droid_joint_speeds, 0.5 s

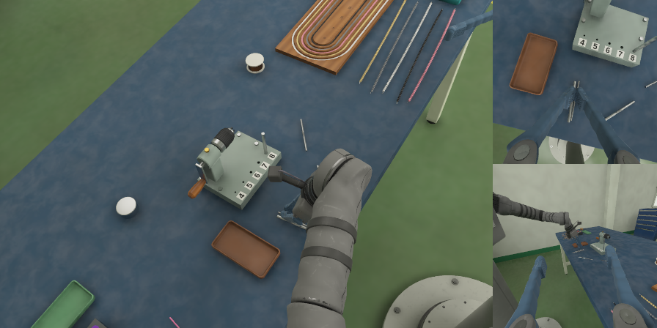R joints -15 28 33 128 -92 97 -90, 355 -243 231, 33 94 -7, 94 -32 9, 124. L joints 66 46 -82 117 77 -101 -70, 539 190 45, 43 5 -90, 12 -99 0, 0. Camera 280 534 918, 40 -38 -83, -81 -57 -12

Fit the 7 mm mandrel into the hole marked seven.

[0.00, 0.00, 0.00, 0.00, 0.00, 0.00, 0.00, 0.00, -0.03, 0.00, -0.01, -0.01, -0.04, 0.03, -0.01, 1.00]
